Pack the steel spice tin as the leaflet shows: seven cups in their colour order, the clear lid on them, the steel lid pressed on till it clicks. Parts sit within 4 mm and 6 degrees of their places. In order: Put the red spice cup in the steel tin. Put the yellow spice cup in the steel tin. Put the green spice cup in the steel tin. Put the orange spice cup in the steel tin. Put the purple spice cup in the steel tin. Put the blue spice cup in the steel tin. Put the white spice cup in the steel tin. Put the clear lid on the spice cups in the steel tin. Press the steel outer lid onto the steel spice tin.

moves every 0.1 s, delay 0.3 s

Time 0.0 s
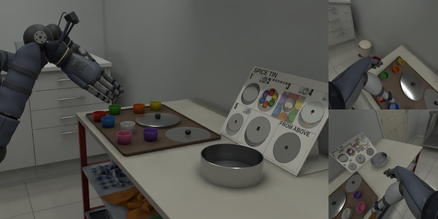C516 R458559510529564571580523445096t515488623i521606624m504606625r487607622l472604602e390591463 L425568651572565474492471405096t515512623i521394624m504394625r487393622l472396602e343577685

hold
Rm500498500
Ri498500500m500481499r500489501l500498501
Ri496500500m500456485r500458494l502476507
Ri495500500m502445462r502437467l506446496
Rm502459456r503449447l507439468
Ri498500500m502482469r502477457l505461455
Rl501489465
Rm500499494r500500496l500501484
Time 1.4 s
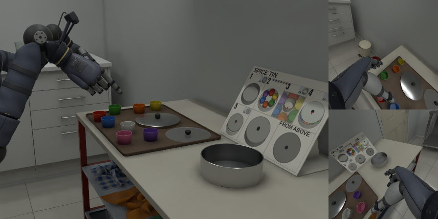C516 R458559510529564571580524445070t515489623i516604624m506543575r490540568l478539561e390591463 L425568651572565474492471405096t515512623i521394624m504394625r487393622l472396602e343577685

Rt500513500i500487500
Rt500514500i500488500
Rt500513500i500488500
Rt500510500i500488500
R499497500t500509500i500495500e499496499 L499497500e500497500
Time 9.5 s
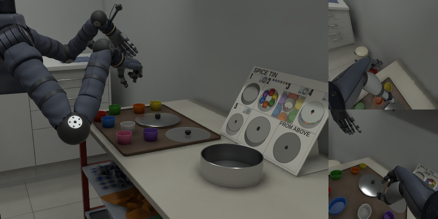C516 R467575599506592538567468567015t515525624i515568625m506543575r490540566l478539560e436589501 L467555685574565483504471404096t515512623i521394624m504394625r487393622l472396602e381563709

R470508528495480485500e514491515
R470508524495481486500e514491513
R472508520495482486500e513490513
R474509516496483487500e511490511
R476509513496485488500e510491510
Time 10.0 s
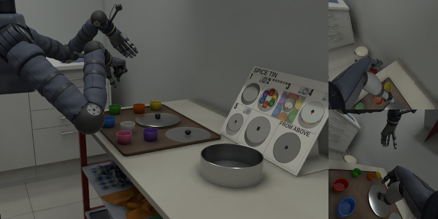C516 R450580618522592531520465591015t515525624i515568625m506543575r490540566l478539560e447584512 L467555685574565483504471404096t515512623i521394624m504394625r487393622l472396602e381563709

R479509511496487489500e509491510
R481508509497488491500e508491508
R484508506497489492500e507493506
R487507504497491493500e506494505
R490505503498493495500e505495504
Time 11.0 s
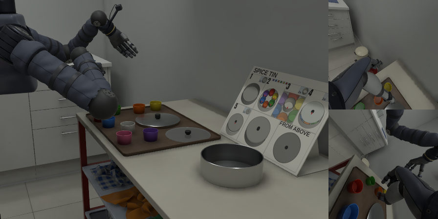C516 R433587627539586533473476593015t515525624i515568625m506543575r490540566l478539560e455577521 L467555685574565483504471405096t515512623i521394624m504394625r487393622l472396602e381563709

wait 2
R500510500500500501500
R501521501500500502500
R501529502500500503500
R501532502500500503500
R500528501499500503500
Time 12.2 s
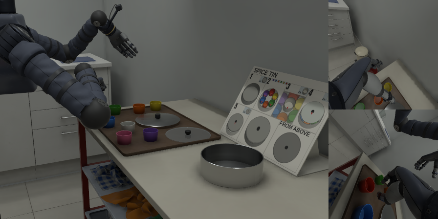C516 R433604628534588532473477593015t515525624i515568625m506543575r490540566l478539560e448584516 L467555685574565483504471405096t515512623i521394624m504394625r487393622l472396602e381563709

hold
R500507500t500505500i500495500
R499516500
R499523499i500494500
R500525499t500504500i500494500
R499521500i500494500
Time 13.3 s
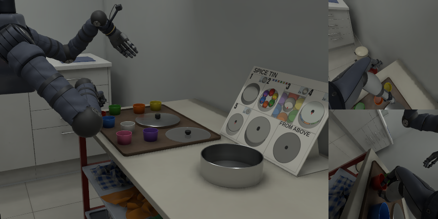C516 R432618628534588532473477593001t515534624i516556626m506543575r490540566l478539560e443589513 L467555685574565483504471405096t515512623i521394624m504394625r487393622l472396602e381563709

Rt500502500i500498499
Rt501504499i501496499m500500499r500500499
Rt501505498i501494498m500500497r500500497l501501498
Rt501505498i501493498
Rm500500497r500500497l501500497
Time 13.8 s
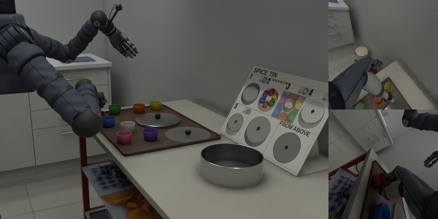C516 R432618628533589532473476593000t515537624i517552626m506543574r490540566l478539559e443589513 L467555685574565483504471405096t515512623i521394624m504394625r487393622l472396602e381563709

Rt501506498m500500497r500500497l500500498
Rm500500497r500500497l500500498
R500498499m500500497l500501498
R500489499
R500479500m500501498r500501498l500501498
R500473501
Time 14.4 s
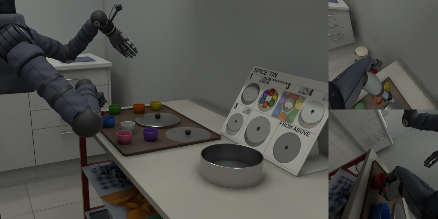C516 R432618628533589532473476593000t515537624i517551625m506543569r490540561l479540556e443589513 L467555685574565483504471405096t515512623i521394624m504394625r487393622l472396602e381563709

R499472500
R500482500
R500494500
hold
hold
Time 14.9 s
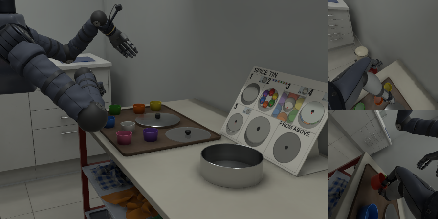C516 R432606628533589532473476593000t515537624i517551625m506544567r490541559l478541553e448584516 L467555685574565483504471405096t515512623i521394624m504394625r487393622l472396602e381563709

R500500500
hold
R501499499
R506494494500503500500
R513488488501506500500e503491488
R521484480501509500500
R528483474500511500500
R533486469500512500500
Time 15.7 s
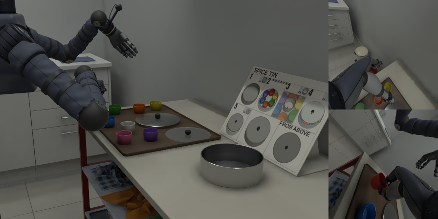C516 R434604626534589531476476594000t515537624i517551625m506544567r490541559l478541553e448583513 L467555685574565483504470405096t515512623i521394624m504394625r487393622l472396602e381563709

R536490467500512500500
R537495466500512500500
R537498466500512499500
R537499466501512500500
R537499465501512500500
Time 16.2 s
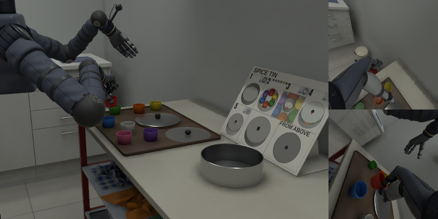C516 R451597610540588524496475597000t515537624i517551625m506544567r490541559l478541553e446573495 L467555685574565483503471405096t515512623i521394624m504394625r487393622l472396602e381563709

R538500465500513500500
R538500466500513500500
R538500466500513500500
R537500466500512500500
R537500466500512499500
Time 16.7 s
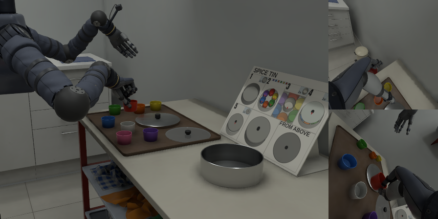C516 R470596592544588516517474595000t515537624i517551625m506544567r490541559l478541553e440565482 L467555685574565483503471405096t515512623i521394624m504394625r487393622l472396602e381563709

R538499465500513499500
R538499465500513500500e494485490
R538500466501513500500
R538500466501512500500
R537500466500512500500
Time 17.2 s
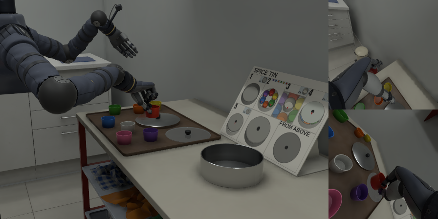C516 R493596571547588504541474588000t515537624i517551625m506544567r490541559l478541553e434555472 L467555685574565483504471405096t515512623i521394624m504394625r487393622l472396602e381563709

R538499466500513499500
R538499466500513499500
R538499466500512500500
R538499466500512500500
R538500466500513500500
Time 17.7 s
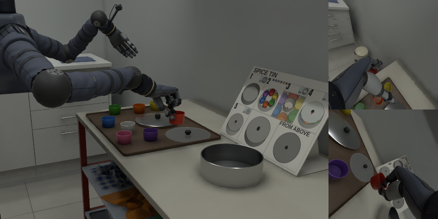C516 R514596552547588494560473575000t515537624i517551625m506544567r490541559l478541553e433553470 L467555685574565483504471404096t515512623i521394624m504394625r487393622l472396602e381563709

R538500466500513499500
R538499466500512499500
R538499466500512500500
R538500466501512500500
R537502466500511499500e514503514
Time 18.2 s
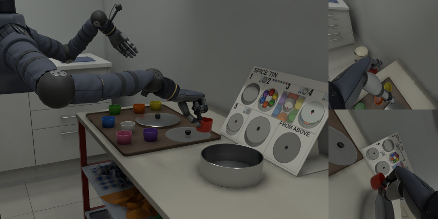C516 R535596532544588484576473559000t515537624i517551625m506544567r490541559l478541553e436555474 L467555685574565483504471404096t515512623i521394624m504394625r487393622l472396602e381563709

R534505468500511499500
R531508473500511499500
R523511481500509499500
R515509488500507499500
R507506494499504500500
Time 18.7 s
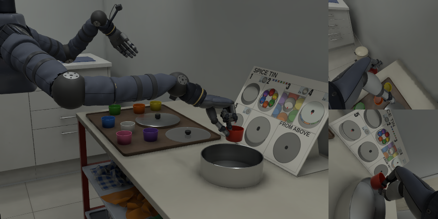C516 R555598514539589476587473540000t515537624i517551625m506544567r490541559l478541553e444558482 L467555685574565483504471404096t515512623i521394624m504394625r487393622l472396602e381563709

hold
hold
R499499500
hold
hold
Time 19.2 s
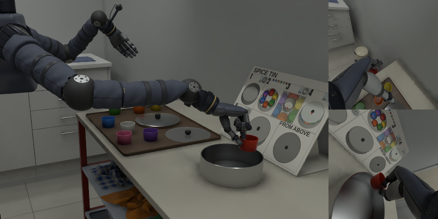C516 R561601509537589472590473533000t515537624i517551625m506544567r490541559l478541553e446559486 L467555685574565483504471404096t515512623i521394624m504394625r487393622l472396602e381563709

R500511500501500499500
R499522500502500499500
R499529500
R500530500
R500527500
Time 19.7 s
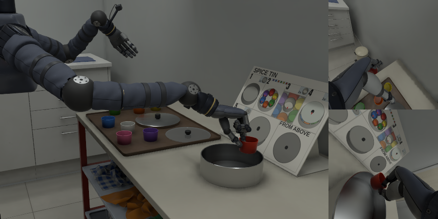C516 R560606509538589473590471533000t515537624i517551625m506544567r490541559l478541553e446561486 L467555685574565483504471405096t515512623i521394624m504394625r487393622l472396602e381563709

R500520500
R500510500
hold
hold
Rt501504499i500496499r500501500
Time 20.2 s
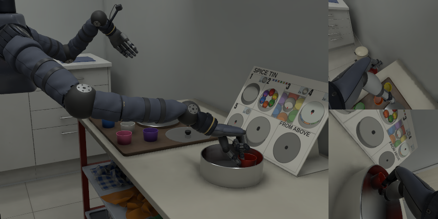C516 R561618509538589474590471533000t515537624i517551625m506544567r490541559l478541553e446566489 L467555685574565483504471405096t515512623i521394624m504394625r487393622l472396602e381563709

R500501500t500501500i500499500r500501500
Rt500499500i500501500r500499500
Rt500498500i500502500r500499500
Rt501497500i500503500
R499498500t500496500i499504500
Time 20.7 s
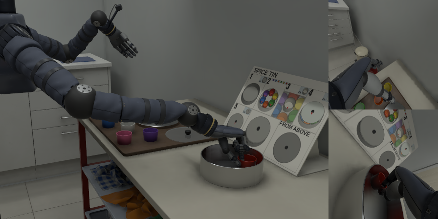C516 R561618509538589474590471533000t515536624i517552626m506544567r490541559l478541553e446566490 L467555685574565483504471405096t515512623i521394624m504394625r487393622l472396602e381563709

R499489500t500491500i498513500m500499503r500500502l500500502
R500478501t500494500m500501503r500500504l500500503
R498466505t500497500m500501504r500500504l500500503
R495461511500499500500m500500502r500500504
R488471526500495500500i500501500m500500502r500500502l500500502
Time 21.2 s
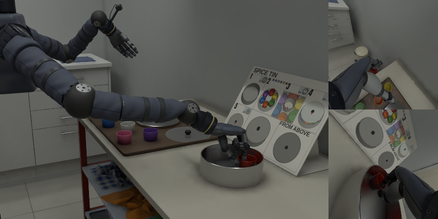C516 R560615509538589474590471533008t515529624i516560625m506544568r490541560l478541554e446566489 L467555685574565483504471404096t515512623i521394624m504394625r487393622l472396602e381563709

R482485540499492500500m500500502r500500502e496495493
R479495546499491500500m500500502e498499497
R479500548499491500500r500500501l500499501e499503501
R479502549499490500500m500499501l501498502
R479502548499490500500
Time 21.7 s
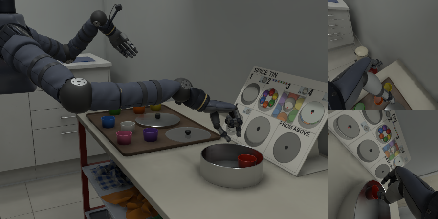C516 R553601525541588477586471542012t515528624i515565625m506545573r490541565l478541558e444561484 L467555685574565483504471404096t515512623i521394624m504394625r487393622l472396602e381563709

R479501547499491500500m500499501
R479501548499491500500
R479501548499491500500
R479501548500491500500
R479501548500491499500
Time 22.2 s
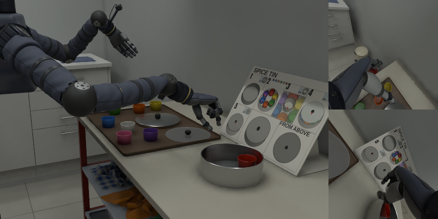C516 R543602549545588482578472556012t515528624i515566625m507544574r490540566l479539560e445564487 L467555685574565483504471404096t515512623i521394624m504394625r487393622l472396602e381563709

R479501548499491499500e508507518
R479501548499491500500e510505520
R479500548499491500500
R479501548499491500500
R479501547499491500500
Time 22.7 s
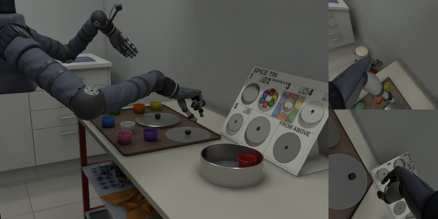C516 R532602576548587488567472568011t515528624i515566625m507543574r490540566l479539560e449569496 L467555685574565483504471404096t515512623i521394624m504394625r487393622l472396602e381563709

R479501547500491500500
R479501548499491500500
R479501548499491499500
R479500548500490499500e507502530
R479501547499490500500
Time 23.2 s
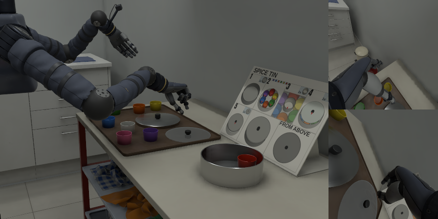C516 R519603605550587496553474580011t515528624i515566625m507543574r490540566l479539560e454574513 L467555685574565483504471404096t515512623i521394624m504394625r487393622l472396602e381563709

R479500547499491500500
R479501548500491500500
R479501548499491499500
R479501548499491499500
R479501547500491500500e500496536
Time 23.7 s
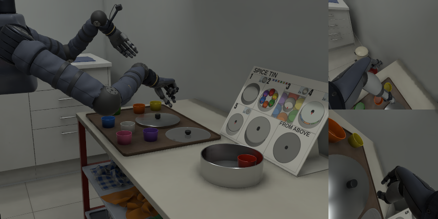C516 R509603629550586502540474588011t515528624i515566625m507543574r490540566l479539560e456576527 L467555685574565483504471404096t515512623i521394624m504394625r487393622l472396602e381563709

R479502547500492500500e499495536
R480503546499492500500
R481508543499492500500
R483511538500492499500
R487513527500493499500
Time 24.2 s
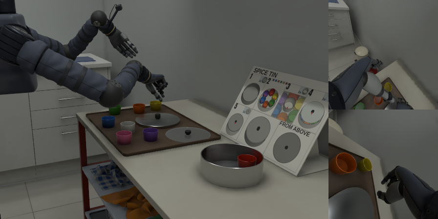C516 R496605658550586510523476594011t515528624i515566625m507543574r490540566l479539560e456574552 L467555685574565483504471404096t515512623i521394624m504394625r487393622l472396602e381563709

R492511516500494500500
R497506507
R499502502
hold
hold
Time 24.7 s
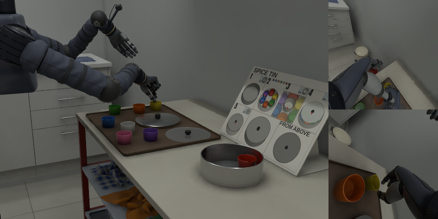C516 R490610672549586514512477597011t515528624i515566625m507543574r490540566l479539560e453574562 L467555685574565483504471405096t515512623i521394624m504394625r487393622l472396602e381563709

hold
R500508500t500505500i500495500
R500516500
R500518500i500495500
R500514500t500504500i501494500
R499508499t500504500i501495500
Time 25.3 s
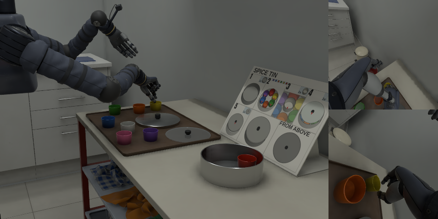C516 R490613672549586515512477597008t515530624i515563626m507543574r490540566l479539560e451576563 L467555685574565483504471405096t515512623i521394624m504394625r487393622l472396602e381563709

Rt500504500i501494500
R500500500t500504500i500494500
Rt500504500i500494500
Rt500504500
Rt500502499i500496499
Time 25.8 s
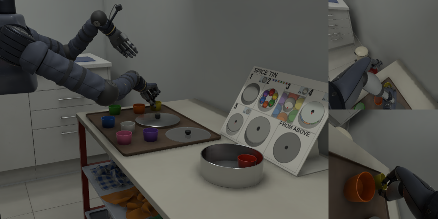C516 R490618672549586515512477596000t515536624i516555626m507543574r490540566l479539560e450578563 L467555685574565483504471405096t515512623i521394624m504394625r487393622l472396602e381563709

Rt501506498i501493498m500500497r500500498l500501498
Rr500500497l501500497
Rt501507498i501493498m500500497
R500498500m500500497r500500497l500500497
R500489500m500500497r500500497
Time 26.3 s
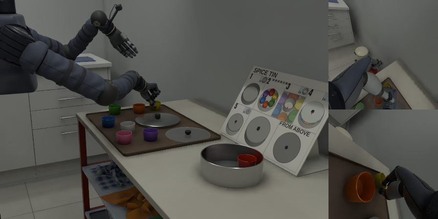C516 R490618672549586515512477596000t515538624i517552626m507543573r490541565l479539559e450578563 L467555685574565483504471405096t515512623i521394624m504394625r487393622l472396602e381563709

R500479499m500500497
R500472499m500500497r500501498l500501498
R500471500
R500481500e506489500
hold
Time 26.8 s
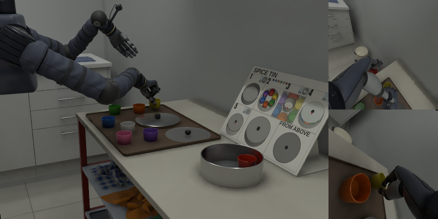C516 R490613672549586515512477596000t515538624i517551626m507544568r490540561l479539555e451576563 L467555685574565483504471405096t515512623i521394624m504394625r487393622l472396602e381563709

hold
hold
hold
R503494492500502500500
R507488482500504500500
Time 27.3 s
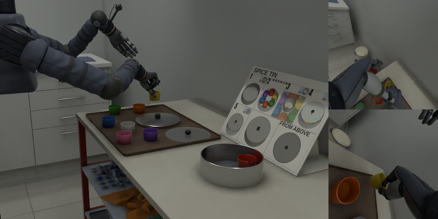C516 R490605672549586515512477596000t515538624i517551626m507544566r490541560l479540554e454572562 L467555685574565483504471405096t515512623i521394624m504394625r487393622l472396602e381563709

R511483471500506500500
R514483463500508500500
R517486457500510500500
R518491453500510500500
R519495452500509500500e505500461
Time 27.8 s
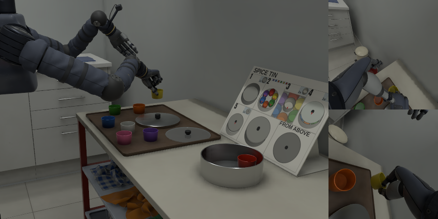C516 R495599660550586511521476595000t515538624i517551626m507544566r490541560l479540554e457572553 L467555685574565483503470405096t515512623i521394624m504394625r487393622l472396602e381563709

R519498452500509500500e503499462
R519499451500509500500e500500463
R519500451500509500500e498500464
R519500452500510500500e497499465
R519500452500510500500e496498466
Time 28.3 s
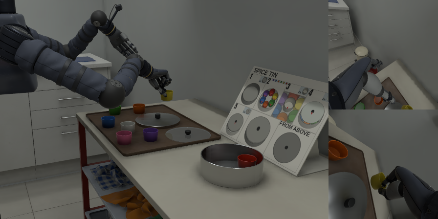C516 R504596636551586503535476590000t515538624i517551626m507544566r490541560l479540554e459572537 L467555685574565483503470405096t515512623i521394624m504394625r487393622l472396602e381563709

R520499452500509500500
R520499452500509500500
R519500451500509501500
R519500451500510501500
R519500452500510500500
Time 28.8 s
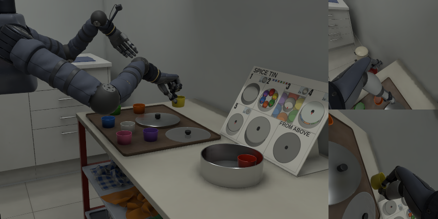C516 R516596606551586493552475582000t515538624i517551626m507544566r490541560l479540554e456571513 L467555685574565483503470405096t515512623i521394624m504394625r487393622l472396602e381563709

R519499452500509499500e492490472
R519499452500509500500
R519500451500510500500t503507498i501495499m500501500r499501499
R519500451500510500500
R520500452500509500500
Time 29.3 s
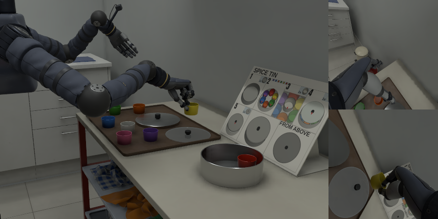C516 R525596582549586486565475572000t515538624i517551626m507544566r490541560l479540554e452568500 L467555685574565483503470405096t515512623i521394624m504394625r487393622l472396602e381563709

R520500452500509500500
R519500451500510500500
R519499451500510500500
R519499452500509500500e493489486
R519499452500509500500e494489488
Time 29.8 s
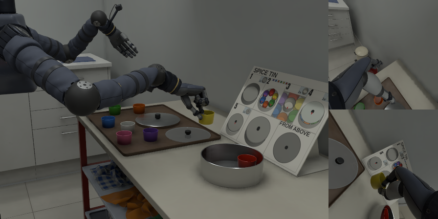C516 R537596552545586477578475557000t516537625i517551625m507544566r490542559l478540554e446563487 L467555685574565483503471405096t515512623i521394624m504394625r487393622l472396602e381563709

R520499452501509499500e495492490
R520499451500509499500
R519500451500510500500
R519500451500509500500
R519502453500508500500
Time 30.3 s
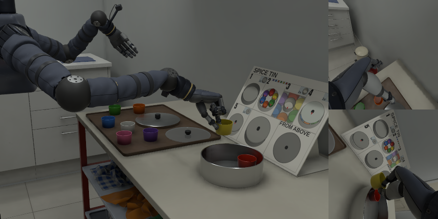C516 R548596525541586470587474543000t516537625i517551625m507544566r490542559l478540554e443558481 L467555685574565483504471404096t515512623i521394624m504394625r487393622l472396602e381563709

R518505456500508500500
R516509461500508500500
R512510471500507499500
R507509482500506499500
R503506491t501508498
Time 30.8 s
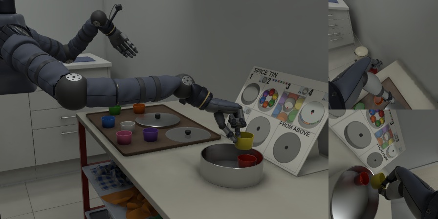C516 R557598500534587464593475528000t516537625i517551625m507544566r490542559l478540554e444558482 L467555685574565483504471404096t515512623i521394624m504394625r487393622l472396602e381563709

hold
hold
hold
hold
R500511500
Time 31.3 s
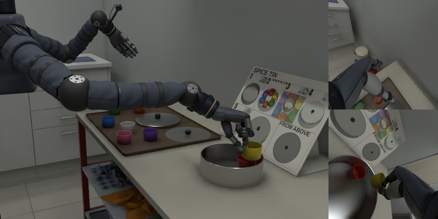C516 R559601494533587463594474523000t515538625i517551625m507544566r490542559l478540554e444559483 L467555685574565483504471405096t515512623i521394624m504394625r487393622l472396602e381563709

R500522500499500501500
R500529500
R500531501
R500527501e502508507
R500519500
R500509499
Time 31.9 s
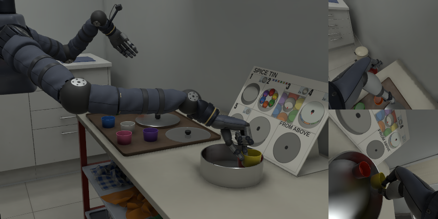C516 R559611494532587462594475524000t515538625i517551625m507544566r490542559l478540554e445563486 L467555685574565483504471405096t515512623i521394624m504394625r487393622l472396602e381563709

hold
hold
hold
Rt501504499i500498499
R500501500t501500500i500501500
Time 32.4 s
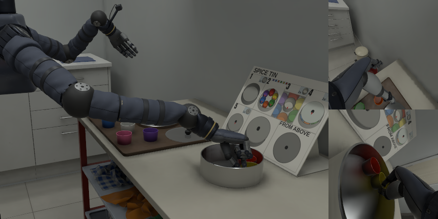C516 R559618494533586462594475524000t515538625i517551626m507544566r490542559l478540554e445565487 L467555685574565483504471405096t515512623i521394624m504394625r487393622l472396602e381563709

Rt500498500
Rt500498500i500503501
Rt500497500i499505501
R500499500t500494500i498514501m500500502r500500502l500500502
R500490500t500491500i498515500m500499505r500499504l501499503
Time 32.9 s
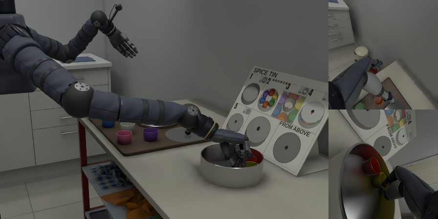C516 R559618494533586462594475524000t515535625i517550625m507544566r490542559l478540554e445565487 L467555685574565483504471405096t515512623i521394624m504394625r487393622l472396602e381563709

R499478501t500495499i499511499m500499505r500499504l501498503
R497466504m500499504r500498503l501499503
R493462509i500501500m500500502r500499503l500500502
R483471522500495500500t500501500m500500502r500500502
R474484534500490500500r500500502l500500502
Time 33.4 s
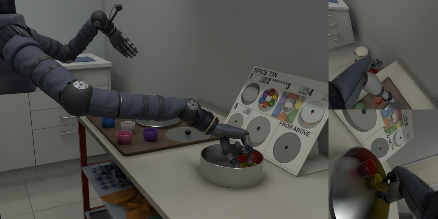C516 R559610495533586462594475524012t515528624i515565626m507543572r490541563l479539557e444562485 L467555685574565483504471404096t515512623i521394624m504394625r487393622l472396602e381563709

R470495539500489501500
R469500541500489501500
R469502542500489501500e492495491
R469502542500489501500
R470501542501489500500
